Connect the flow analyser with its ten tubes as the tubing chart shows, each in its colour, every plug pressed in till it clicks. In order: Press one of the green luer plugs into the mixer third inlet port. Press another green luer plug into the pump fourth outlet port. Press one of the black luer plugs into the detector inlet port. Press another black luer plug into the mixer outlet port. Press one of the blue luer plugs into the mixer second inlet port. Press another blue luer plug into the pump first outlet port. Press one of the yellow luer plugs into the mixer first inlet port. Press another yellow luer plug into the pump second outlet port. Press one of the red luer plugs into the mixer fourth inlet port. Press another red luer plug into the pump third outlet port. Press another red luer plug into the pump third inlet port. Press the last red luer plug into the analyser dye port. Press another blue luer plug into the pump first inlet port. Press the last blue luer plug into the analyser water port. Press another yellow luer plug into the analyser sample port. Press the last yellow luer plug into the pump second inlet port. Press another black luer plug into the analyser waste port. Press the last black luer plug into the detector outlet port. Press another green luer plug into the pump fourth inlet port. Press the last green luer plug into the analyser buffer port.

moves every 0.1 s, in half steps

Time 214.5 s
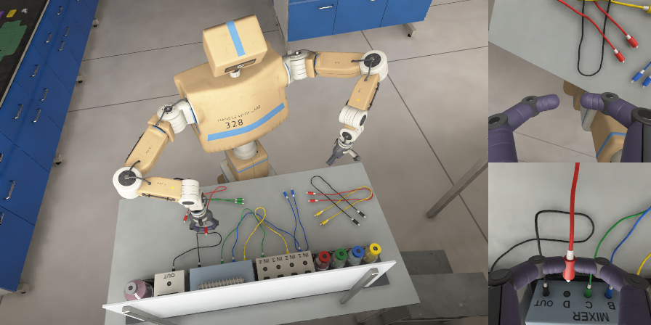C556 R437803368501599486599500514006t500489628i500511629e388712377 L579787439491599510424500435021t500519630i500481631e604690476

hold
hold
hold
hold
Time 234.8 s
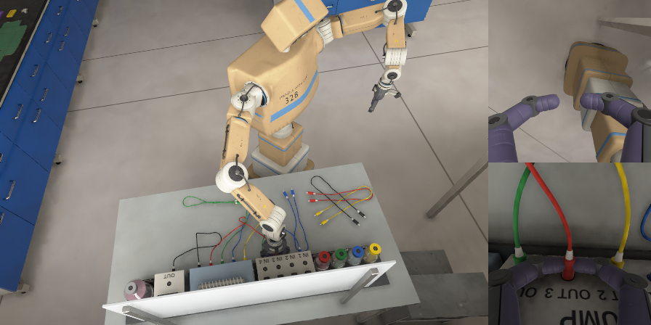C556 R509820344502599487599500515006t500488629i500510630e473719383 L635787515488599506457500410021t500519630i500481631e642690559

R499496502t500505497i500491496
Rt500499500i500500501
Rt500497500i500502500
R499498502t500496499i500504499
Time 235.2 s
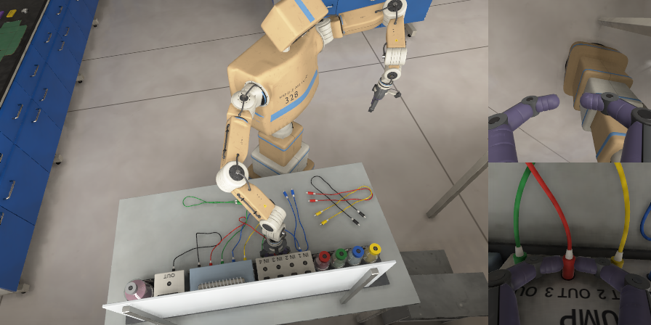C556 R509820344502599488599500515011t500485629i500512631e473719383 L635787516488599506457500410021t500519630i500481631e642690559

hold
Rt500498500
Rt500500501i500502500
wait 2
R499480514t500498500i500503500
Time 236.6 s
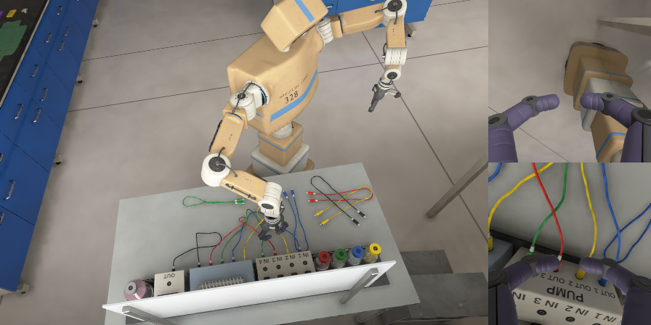C556 R508801361502599488587504549021t500481630i500518631e461710385 L635787516488599506457500410021t500519630i500481631e642690559

R522478553503426510500
R525488548503428510500
R528496542504428508500
R529500541504426508500
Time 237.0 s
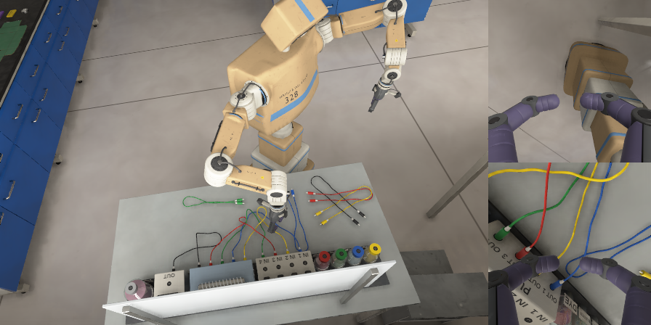C556 R513799371501600490548508588021t500481630i500518631e464709384 L635787516488599506457500410021t500519630i500481631e642690559

R528500538504426508500e537492489
R527500537502426507500e537490492
R527500537502426507500
R527502537502428507500
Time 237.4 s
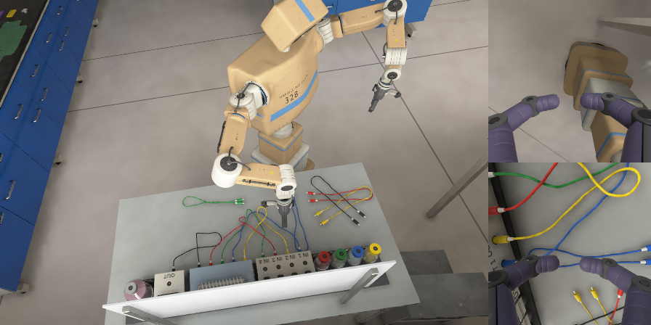C556 R519800379500600492493508599021t500481630i500518631e471708382 L635787516488599506457500410021t500519630i500481631e642690559

R527502534505428507500
R527500534505426507500
R527500534503426505500
R525500536505426504500
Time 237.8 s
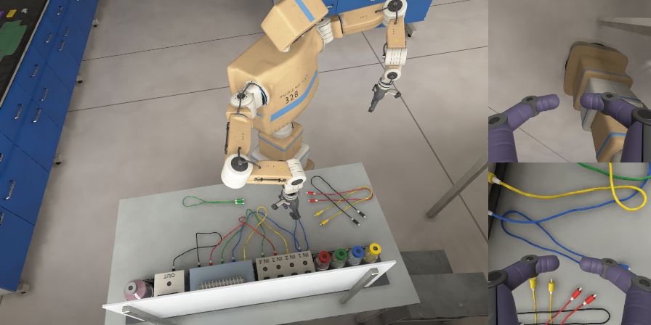C556 R525800386498600495441503581021t500481630i500518631e479708382 L635787516488599506457500410021t500519630i500481631e642690559

R524500534506428505500e541494500
R525502533505430507500e545492498
R525502533503428505500e547496499
R524500534506428505500e546496503
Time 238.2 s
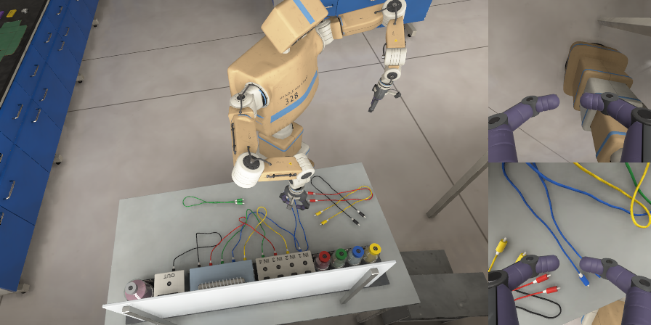C556 R531801393496600497407497538021t500481630i500518631e489707382 L635787516488599506457500410021t500519630i500481631e642690559

R524500534508428503500
R525502536508428503500
R528500535508428503500
R528502535508428503500
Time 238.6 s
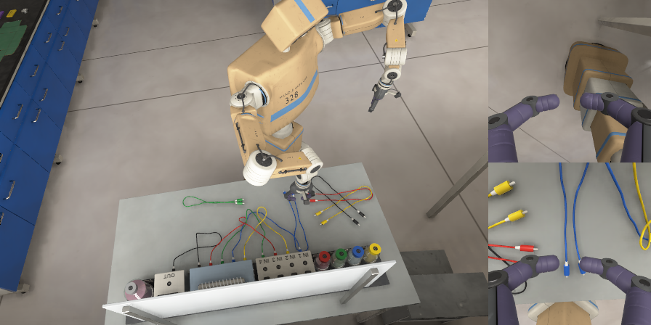C556 R537802401493600500402493484021t500481630i500518631e498707383 L635787516488599506457500410021t500519630i500481631e642690559

R528502538508428503500
R529502541508428503500
R530502542510428503500
R532506543510428503500e559498522
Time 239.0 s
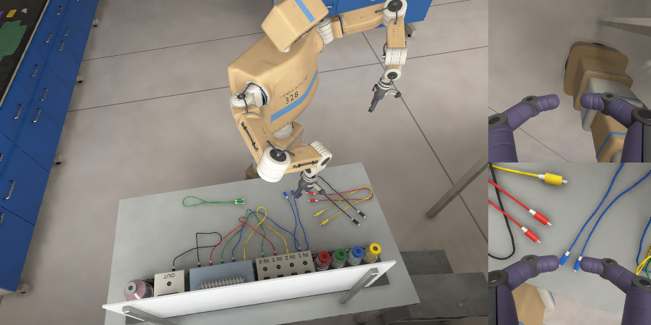C556 R543803409490599502425494435021t500481630i500518631e510707386 L635787516488599506457500410021t500519630i500481631e642690559

R535512546510428503500e564500528
R538522548512430502500
R537534547510434500500
R528546535507456501500
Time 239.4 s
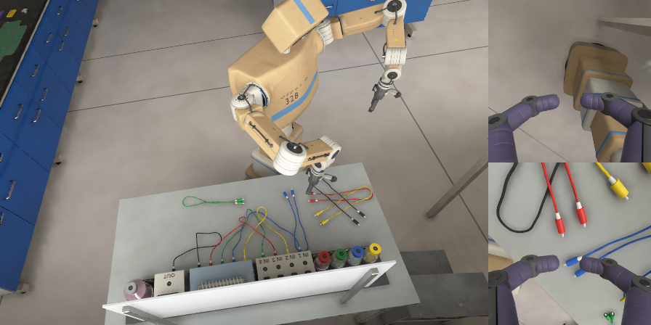C556 R552808419487599503468499405021t500481630i500518631e523709393 L635787516488599505457500410021t500519630i500481631e642691560

R514552521503482500500
R503532510
hold
hold
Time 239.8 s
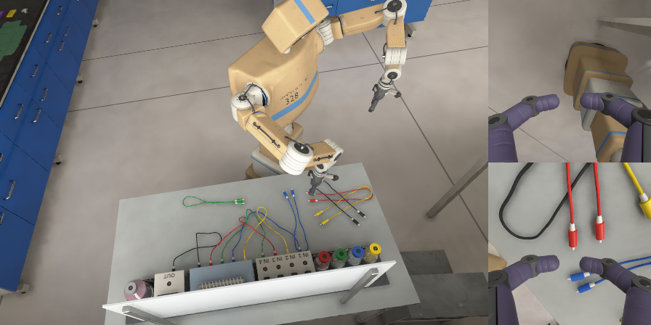C556 R554816422486599503476500403021t500481630i500518631e527714396 L635787516488599506457500410021t500519630i500481631e642691560

hold
hold
hold
R497498498
R494498498
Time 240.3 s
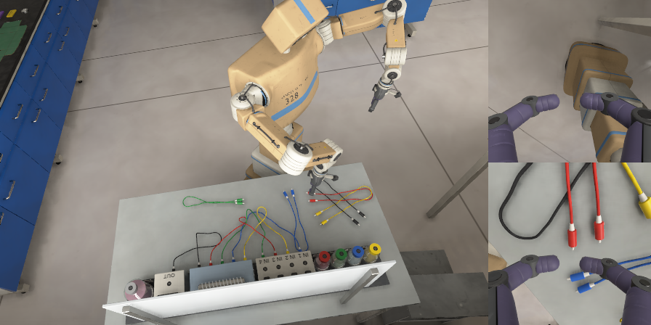C556 R554816422486599503475500403021t500481630i500518631e527714396 L635787516488599506457500410021t500519630i500481631e642691560

hold
R497498500
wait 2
R490518500500492500500
R480536499500486500500
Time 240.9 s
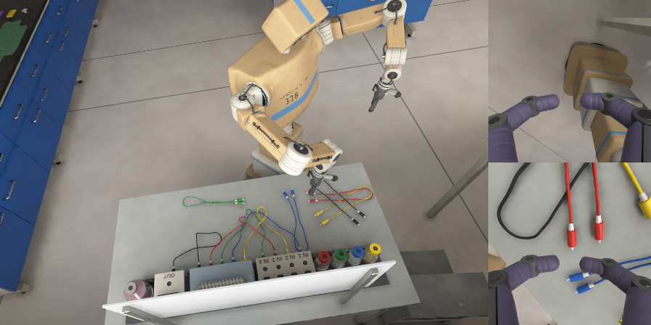C556 R553818421486599503478500403021t500481630i500518631e527715396 L635787516488599506457500410021t500519630i500481631e642691560

R480544499500486500500
R487544500
R498538499498496499500
R510530497
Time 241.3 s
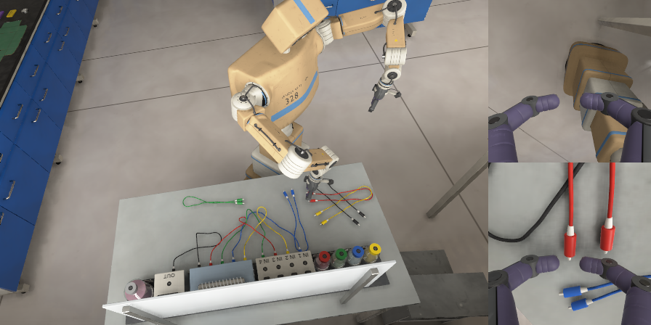C556 R551827421486599502484500401021t500481630i500518631e527722397 L635787516488599506457500410021t500519630i500481631e642691560

R521516496e519506521
R525504497e518500519
R517498498501500498500i500501500
hold
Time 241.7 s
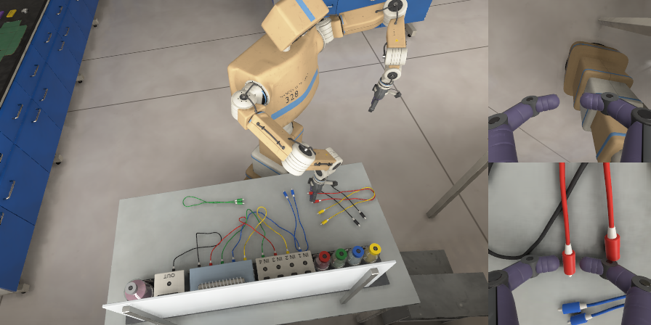C556 R555830420486599502485500401021t500481630i500518631e530723400 L635787516488599506457500410021t500519630i500481631e642690559

hold
R499498502
hold
hold
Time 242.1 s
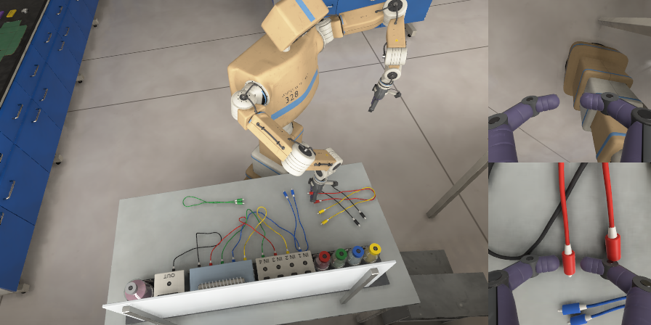C556 R555830420486599502485500401022t500481630i500519631e530723400 L635787516488599506457500410021t500519630i500481631e642690559

hold
hold
hold
R503498500
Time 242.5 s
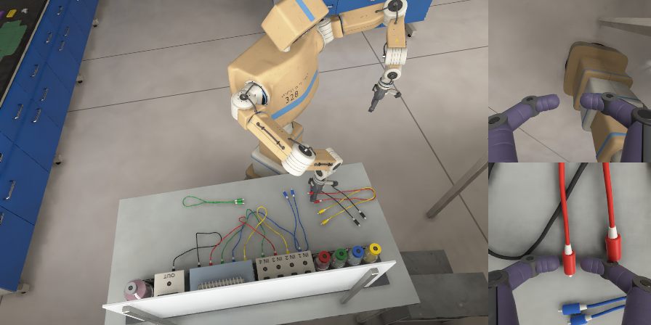C556 R555830420486599502485500401022t500481630i500519631e530723400 L635787516488599506457500410021t500519630i500481631e642690559

R506498499
R506498499
hold
hold
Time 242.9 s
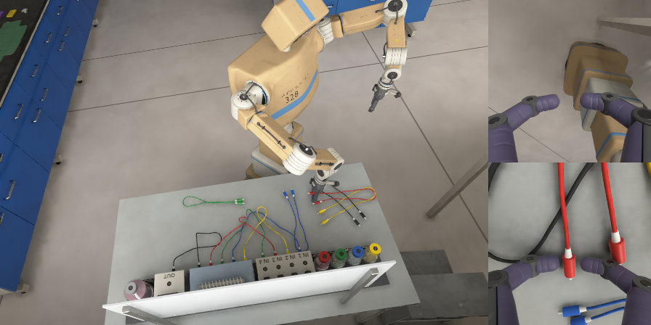C556 R557830420486599503485500401022t500481630i500519631e531723401 L635787516488599506457500410021t500519630i500481631e642690559

Ri500499500
Rt500499500
hold
hold
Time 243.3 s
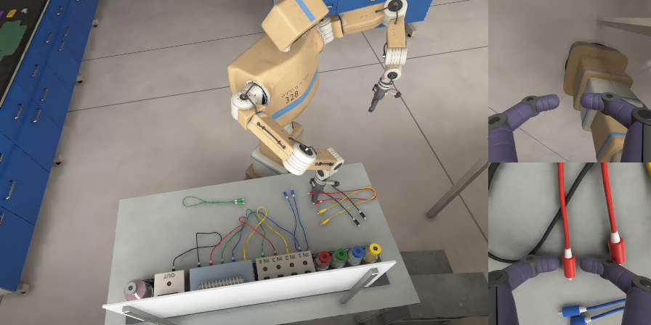C556 R557830420486599502485500401022t500480630i500519631e531723401 L635787516488599506457500410021t500519630i500481631e642690559

hold
Ri500501500
Rt500505500i500495500
hold
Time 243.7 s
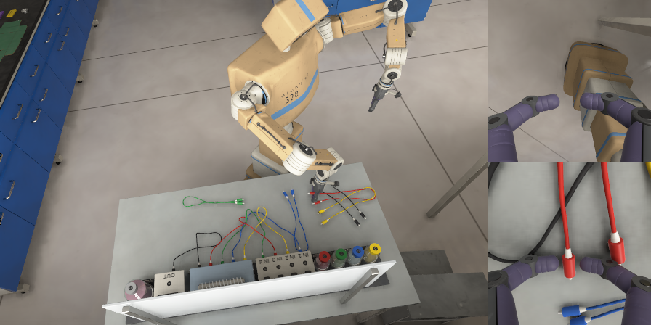C556 R557830420486599502485500401021t500481630i500518631e531723401 L635787516488599506457500410021t500519630i500481631e642690559

Rt500505500
Rt500503500i500495500
Rt500503500i500495500
Rt500498500i500499500
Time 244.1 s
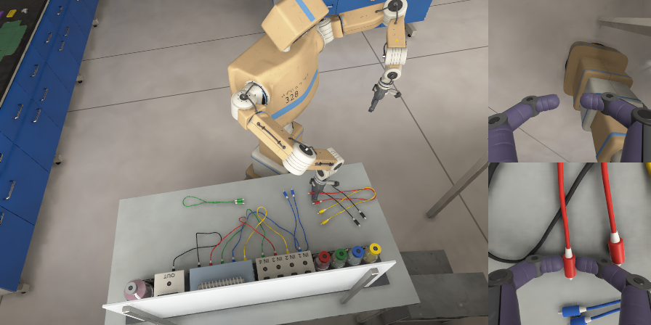C556 R557830420486599502485500401011t500486630i500513631e531723401 L635787516488599506457500410021t500519630i500481631e642690559

Rt500505496i500490494
Rt500513490i500479484
Rt500519486i500472477
Ri500474480
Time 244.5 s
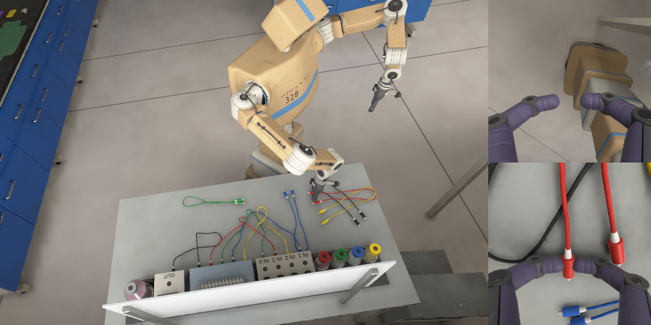C556 R557830420486599502485500401007t500487628i500510629e531723401 L635787516488599506457500410021t500519630i500481631e642690559

Rt500519488i500473480
Rt500518489
hold
Ri500472479
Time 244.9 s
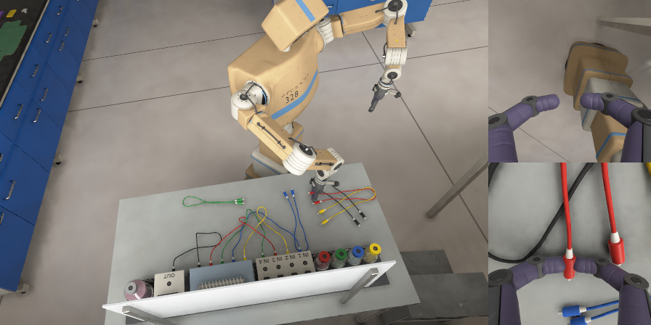C556 R557830420486599502485500401006t500488628i500511629e531723401 L635787516488599506457500410021t500519630i500481631e642690559

hold
R497484500
R497458500
R498428499501500498500
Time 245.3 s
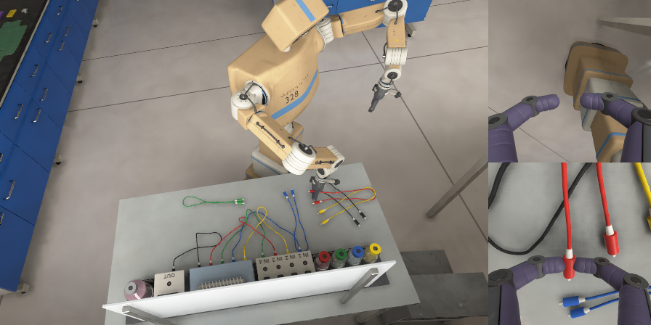C556 R557824420487599502485500401006t500488628i500511629e530720400 L635787516488599506457500410021t500519630i500481631e642690559

R501400498508500496500
R504382498513502493500
R508374496513504490500
R512372494514504486500
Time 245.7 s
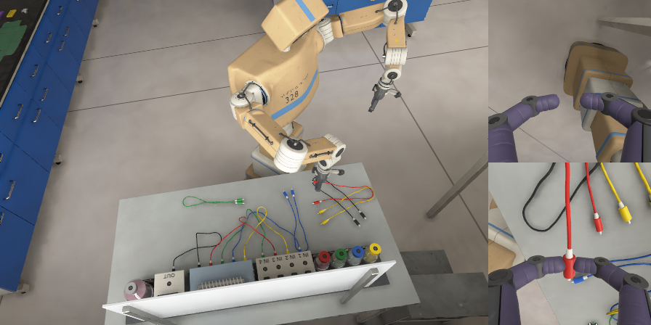C556 R559799420494599510483509402006t500488628i500511629e522705393 L635787516487599506457500410021t500519630i500481631e642690559

R515368494512506482500
R514370496510510477500
R517372495510512475500
R518370494510512472500e426444490
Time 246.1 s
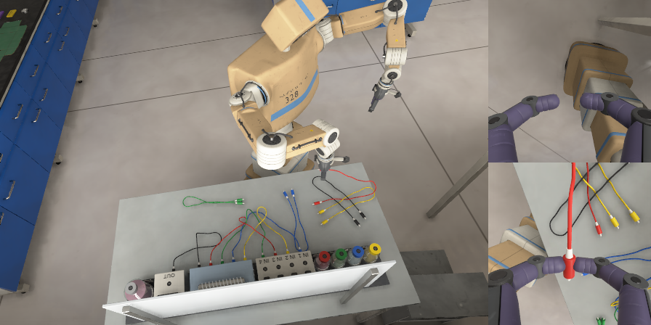C556 R563771418513598517479520404006t500488628i500511629e507691388 L635787516487599506457500410021t500519630i500481631e642690559

R518370494509514469500
R519370495508514468500
R519376495508514468500
R521376493506514467500
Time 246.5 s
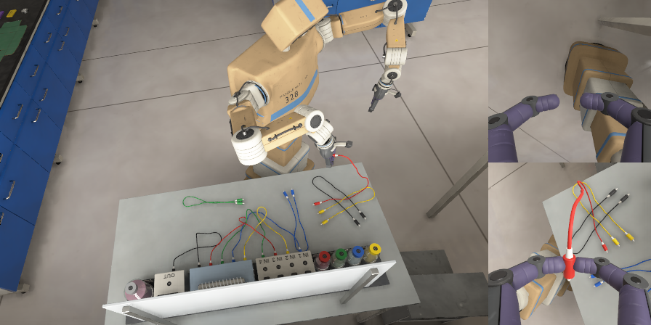C556 R568743417539590519475531408006t500488628i500511629e491682387 L635787516488599506457500410021t500519630i500481631e642690559

R521382493505514465500
R519394495504512470500
R515412497502510476500
R515416497502510476500e477486507
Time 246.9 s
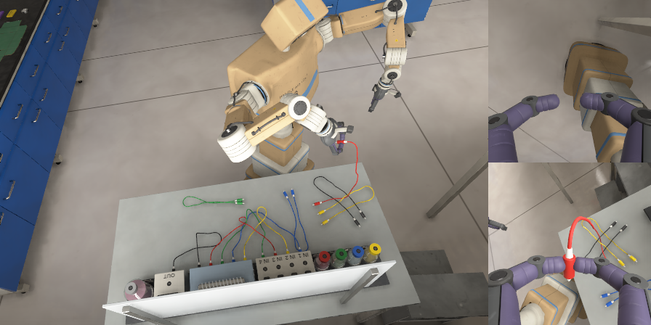C556 R573722415559579517474538411006t500488628i500511629e482679388 L635787516488599506457500410021t500519630i500481631e642690559

R518404497504510473500e475484508
R519388495505512468500i500472478e478486508
R519382495505512465500e481488508
R521378493506512464500e485488509
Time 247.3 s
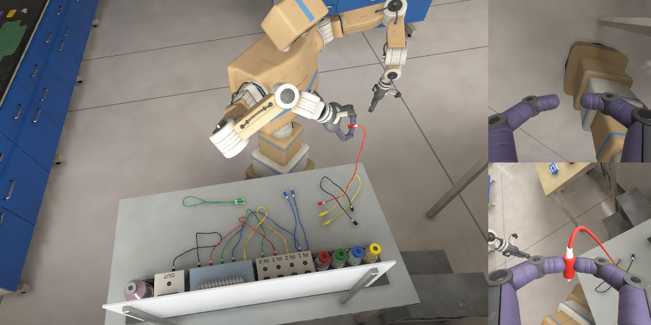C556 R578697414577562514477547415006t500488628i500511629e476675390 L635787516488599506457500410021t500519630i500481631e642690559

R521376493506514464500
R521374496506512464500
R517380498507510465500
R512388497508510468500
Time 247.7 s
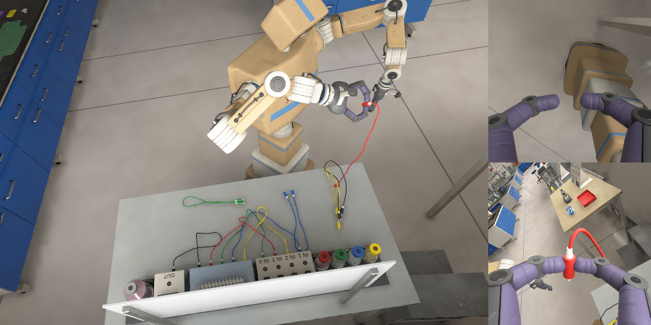C556 R583670412591540509483557419006t500488628i500511629e475672392 L635787516488599506457500410021t500519630i500481631e642690559

R510408497506508474500
R508436499502504481500
R504468501
R499492502
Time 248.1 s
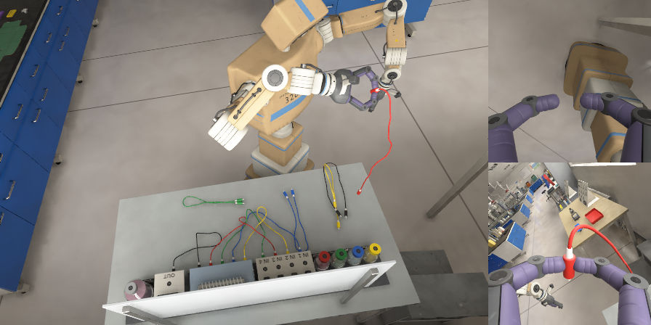C556 R585659411595530507487560421006t500488628i500511629e476670393 L635787516488599506457500410021t500519630i500481631e642690559

hold
hold
hold
hold
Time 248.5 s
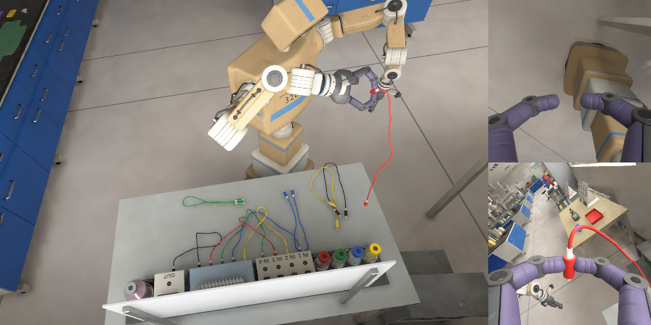C556 R585659411595530507487560421006t500488628i500511629e476670393 L635787516488599506457500410021t500519630i500481631e642690559

R499498504
hold
hold
R498498503
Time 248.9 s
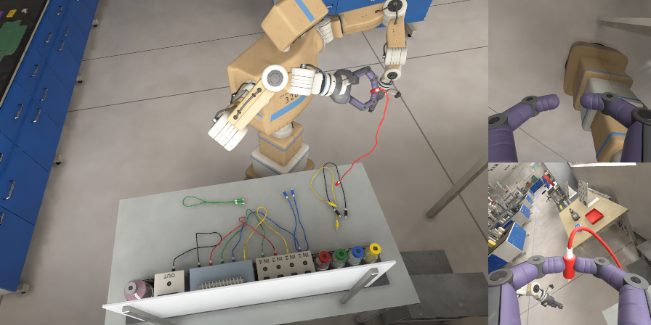C556 R585659412595530507487560421006t500488628i500511629e476670393 L635787516488599506457500410021t500519630i500481631e642690559

hold
hold
hold
hold
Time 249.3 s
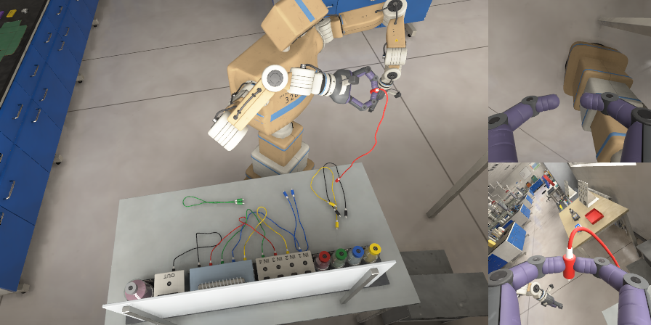C556 R585659412595530507487560421006t500488628i500511629e476670393 L635787516488599506457500410021t500519630i500481631e642690559

hold
hold
hold
Rt500517490i500472477
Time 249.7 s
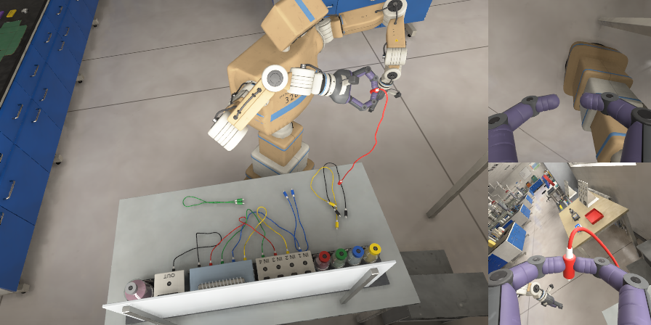C556 R585659412595530507487560421006t500488628i500511629e476670393 L635787516488599506457500410021t500519630i500481631e642690559

hold
hold
hold
hold
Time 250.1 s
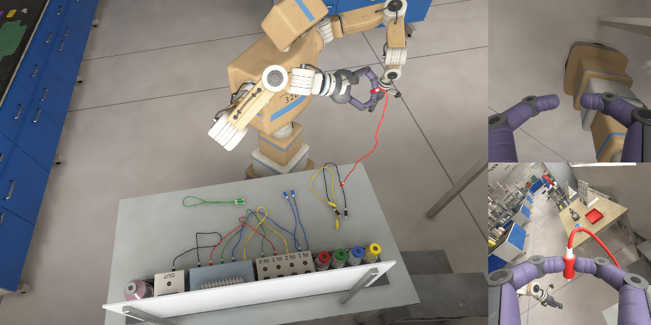C556 R585659412595530507487560421006t500488629i500510629e476670393 L635787516488599506457500410021t500519630i500481631e642690559

hold
hold
hold
hold
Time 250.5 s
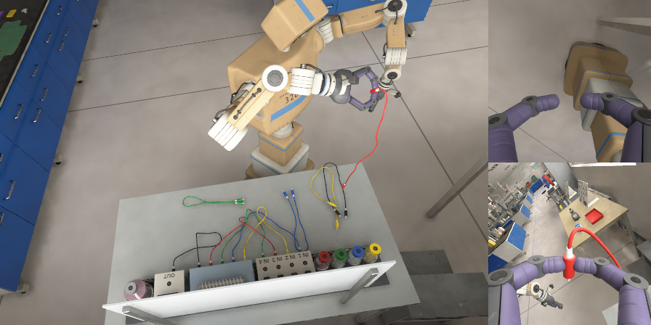C556 R585659412595530507487560421006t500488629i500510629e476670393 L635787516488599506457500410021t500519630i500481631e642690559

hold
hold
hold
hold
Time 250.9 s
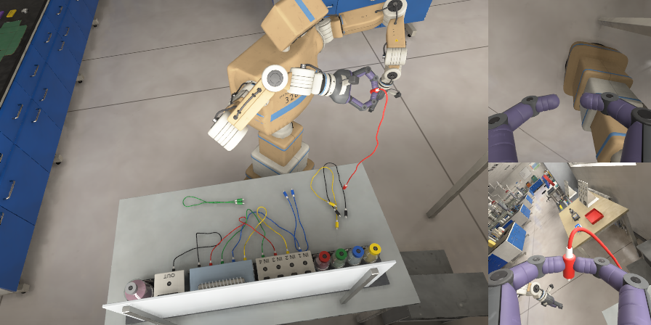C556 R585659412595530507487560421006t500488629i500510629e476670393 L635787516488599506457500410021t500519630i500481631e642690559

hold
hold
hold
hold
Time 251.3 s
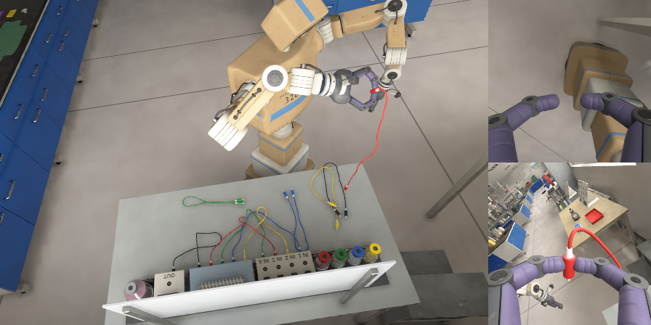C556 R585659412595530507487560421006t500488629i500510629e476670393 L635787516488599506457500410021t500519630i500481631e642690559

hold
hold
hold
hold
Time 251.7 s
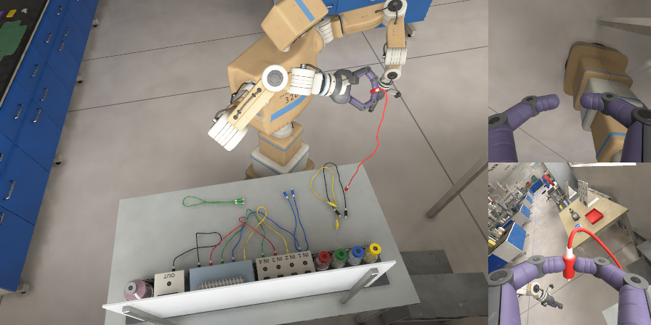C556 R585659412595530507487560421006t500488629i500510629e476670393 L635787516488599506457500410021t500519630i500481631e642690559

hold
hold
hold
hold
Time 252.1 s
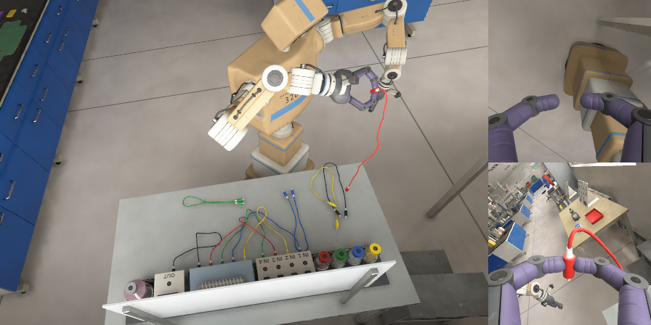C556 R585659412595530507487560421006t500488629i500510629e476670393 L635787516488599506457500410021t500519630i500481631e642690559

hold
hold
hold
hold
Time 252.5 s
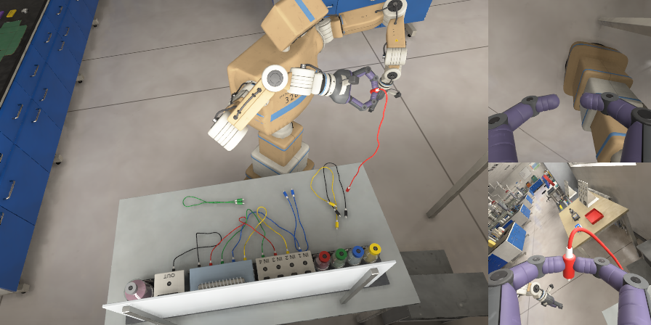C556 R585659412595530507487560421006t500488629i500510629e476670393 L635787516488599506457500410021t500519630i500481631e642690559

hold
hold
hold
hold
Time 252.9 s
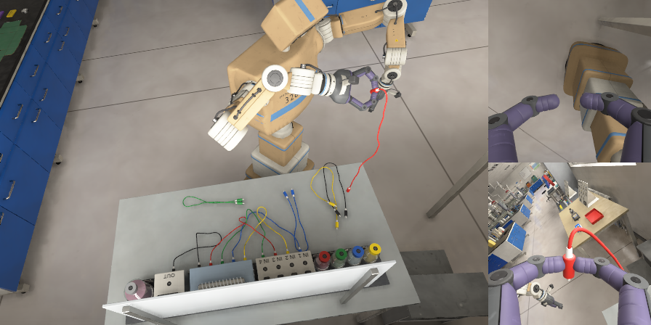C556 R585659412595530507487560421006t500488629i500510629e476670393 L635787516488599506457500410021t500519630i500481631e642690559

hold
hold
hold
hold
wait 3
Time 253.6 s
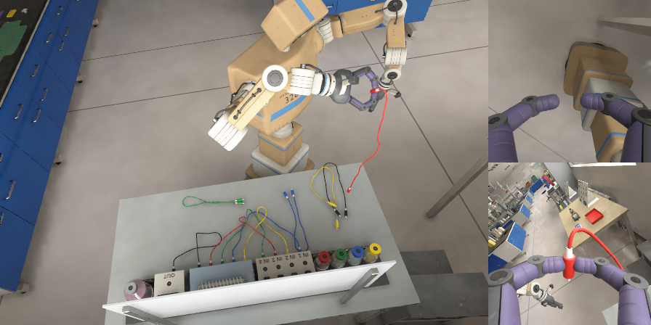C556 R585659412595530507487560421006t500488629i500510629e476670393 L635787516488599506457500410021t500519630i500481631e642690559

hold
hold
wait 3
R474502494512496504500
R448508484526490513500
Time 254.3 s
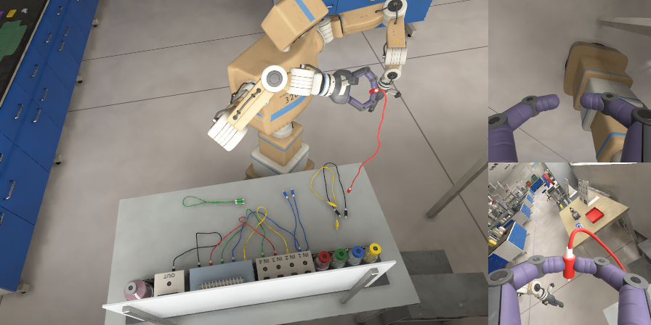C556 R583660411595531509487562423006t500488629i500510629e475671392 L635787516488599506457500410021t500519630i500481631e642690559

R424514473543484519500
R411516467558478523500
R407518466565474524500e463534491
R410520469568474524500
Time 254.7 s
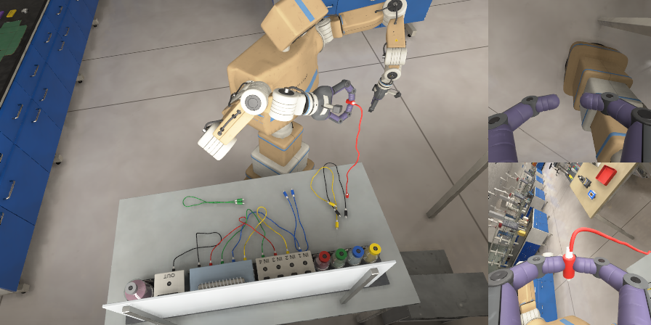C556 R565664405586536536485586450006t500488629i500510629e466679390 L635787516488599506457500410021t500519630i500481631e642690559

R417522472570474525500
R426532474570472528500
R443548478566474532500
R461566479566478540500e515506494
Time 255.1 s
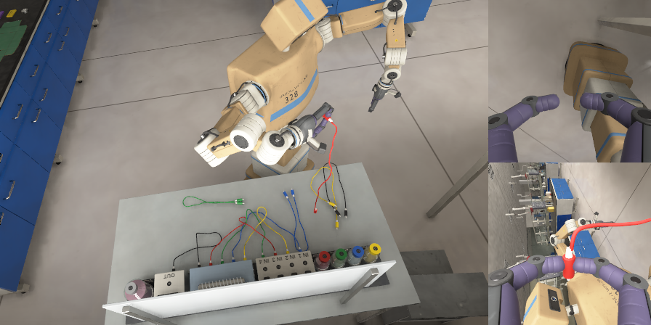C556 R549671399570525567471596494006t500488629i500510629e464685388 L635787516488599506457500410021t500519630i500481631e642690559

R475586480559484547500
R481602479554490554500
R480614477550500556500
R480620474540508555500t500518488
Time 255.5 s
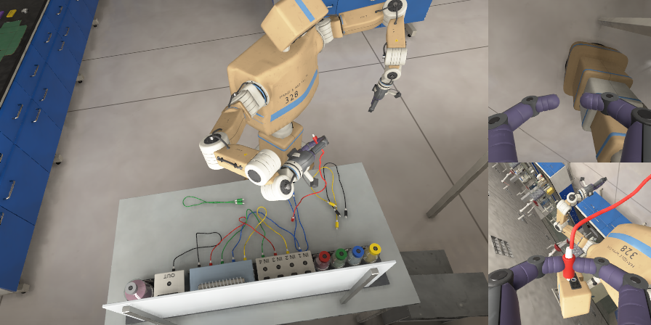C556 R544693393558517580438573529006t500488629i500510629e466687387 L635787516488599506457500410021t500519630i500481631e642690559

R484610472525514548500
R491594473509518540500e509506495
R499582476494520533500e509506495
R505572478481520531500
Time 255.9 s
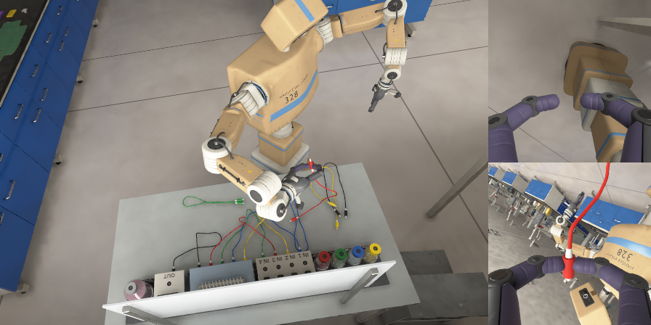C556 R542715386561527574425548545006t500488629i500510629e466690386 L635787516488599506457500410021t500519630i500481631e642690559

R509580476464520535500
R508592473449520538500
R506596474438516540500
R500592474432510540500
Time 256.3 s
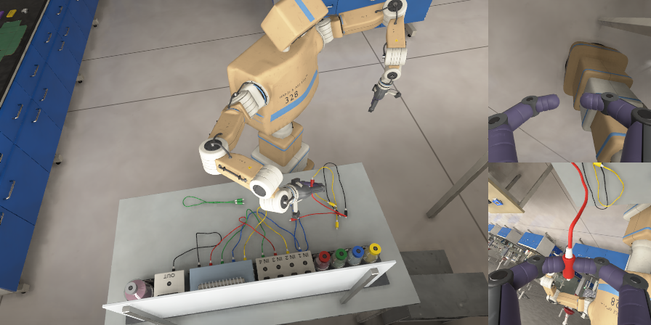C556 R543736379557565550418541540006t500488629i500510629e463691386 L635787516488599506457500410021t500519630i500481631e642690559

R493580477430502536500
R489574476428498532500
R487572472424496529500
R484570469424494524500
